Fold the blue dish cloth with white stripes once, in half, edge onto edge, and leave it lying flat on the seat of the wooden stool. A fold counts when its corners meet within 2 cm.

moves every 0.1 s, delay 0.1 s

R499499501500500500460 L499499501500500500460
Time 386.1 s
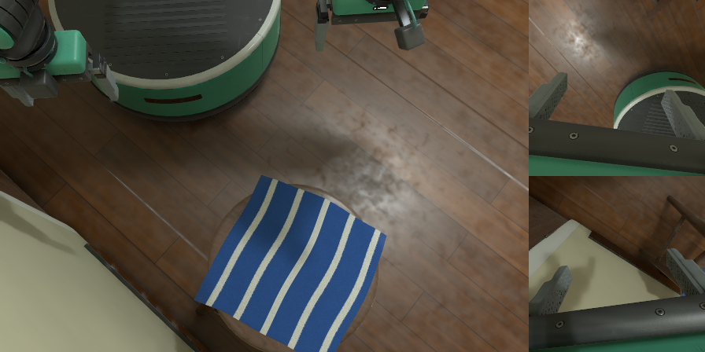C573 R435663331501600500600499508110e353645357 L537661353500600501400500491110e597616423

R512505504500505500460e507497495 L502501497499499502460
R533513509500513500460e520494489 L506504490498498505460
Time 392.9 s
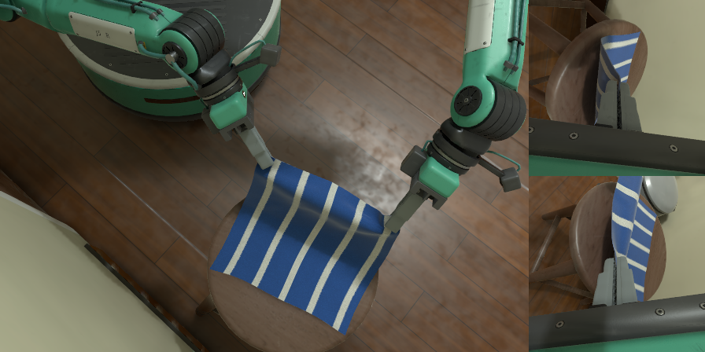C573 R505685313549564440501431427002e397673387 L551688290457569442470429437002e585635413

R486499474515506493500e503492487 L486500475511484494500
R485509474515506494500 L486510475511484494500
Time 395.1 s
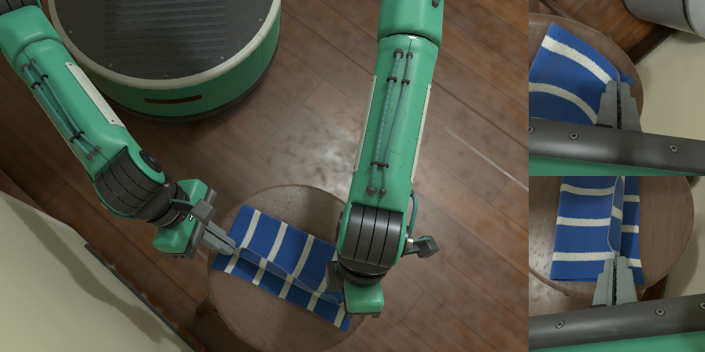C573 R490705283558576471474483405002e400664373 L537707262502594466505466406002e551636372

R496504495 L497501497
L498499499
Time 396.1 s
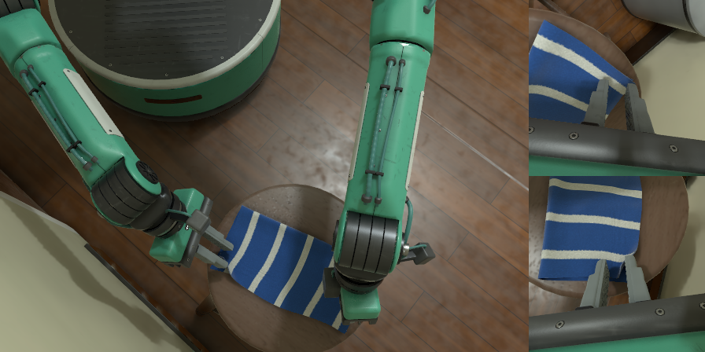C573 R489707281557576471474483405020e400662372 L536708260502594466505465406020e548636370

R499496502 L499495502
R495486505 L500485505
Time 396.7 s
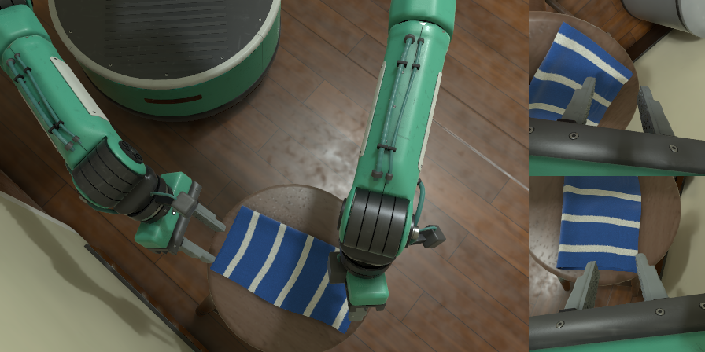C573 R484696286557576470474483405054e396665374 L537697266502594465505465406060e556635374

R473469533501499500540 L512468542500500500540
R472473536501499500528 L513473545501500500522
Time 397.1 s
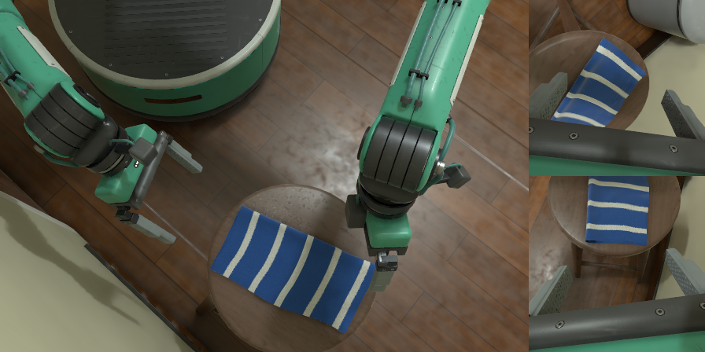C573 R472683299557577471474483405110e384671381 L543684283503594465505465406110e572632388

R484487522 L507489528
R491494512 L504495514
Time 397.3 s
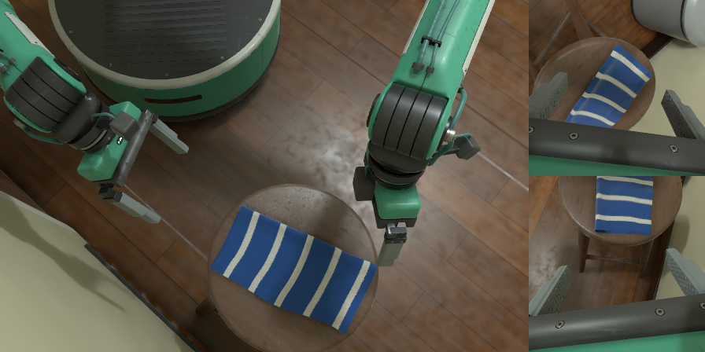C573 R468680305557577471474483405110e380674384 L545681291502594465505465406110e578631394

hold
hold
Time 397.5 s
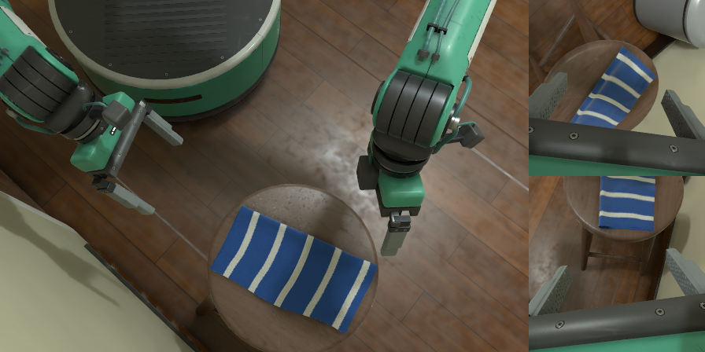C573 R466679306557577471474483405110e378675386 L545680293502594466505466406110e580630397

hold
L499498501
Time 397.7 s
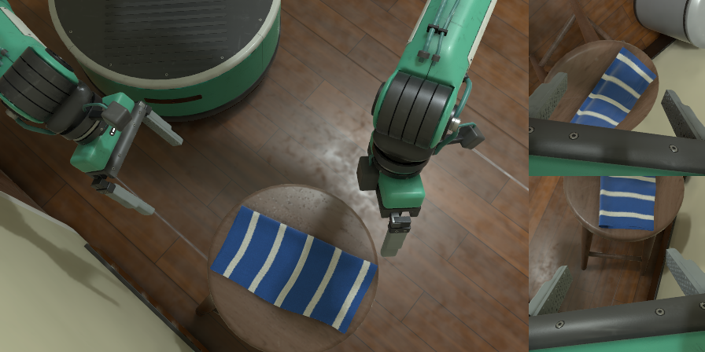C573 R466679306557577471474483405110e378675386 L545681293502594466505466406110e580630397

hold
hold
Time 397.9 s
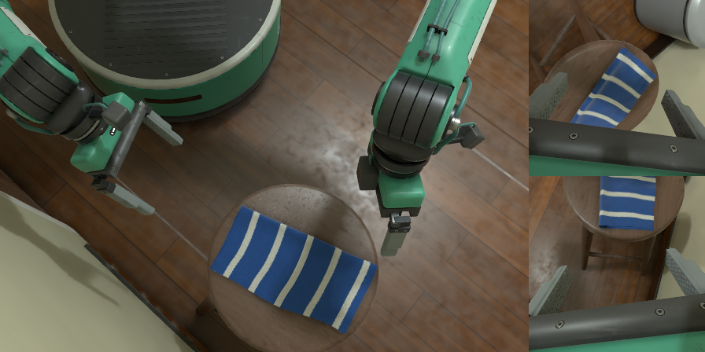C573 R466679306557577471474484405110e378675386 L545680293502594466505466406110e580630397

hold
hold
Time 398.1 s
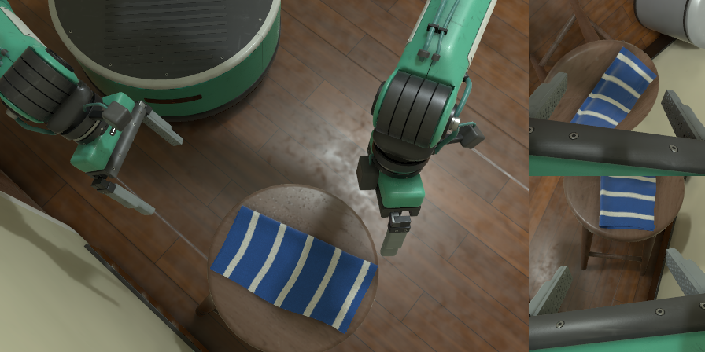C573 R466679306557577471474484405110e378675386 L545680293502594466505466406110e580630397

hold
hold
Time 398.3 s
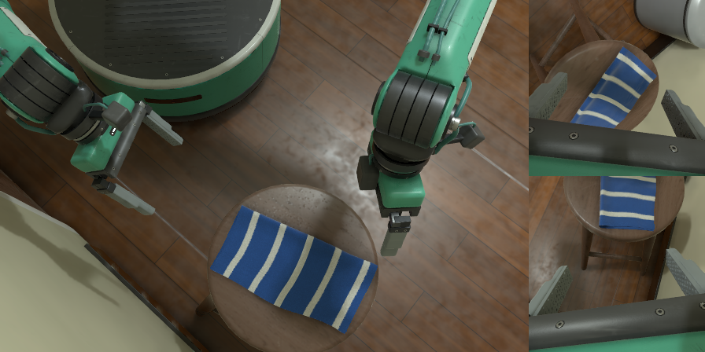C573 R466679306557577471474484405110e378675386 L545680293502594466505466406110e580630397

done
